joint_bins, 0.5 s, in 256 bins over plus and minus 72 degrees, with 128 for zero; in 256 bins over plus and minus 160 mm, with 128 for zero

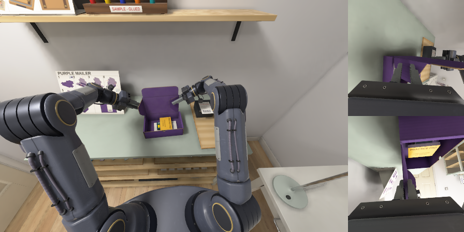R joints -15 50 -35 64 65 88 65, 598 -78 1002, 0 87 -50, -100 0 0, 8. L joints -16 35 -33 80 51 67 -28, 584 142 1006, 25 -70 -67, -1 -70 72, 20. Torso joints 457. Base. Camera 53 -10 1471, 67 -8 -74, -12 -99 0

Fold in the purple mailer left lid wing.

123 107 133 173 139 95 62 0 126 121 130 147 129 117 119 47 128 128 128 128
